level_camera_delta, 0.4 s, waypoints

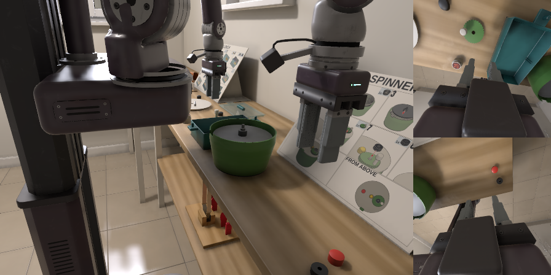R 176 173 378, 1 100 0, 27 0 -96, 45. L 27 234 960, 1 100 -1, 40 -1 -91, 35. Base. Camera 364, 1 39 92, 100 -2 0

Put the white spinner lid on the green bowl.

R500500500500500500500 L456518642501493501500 B500500500
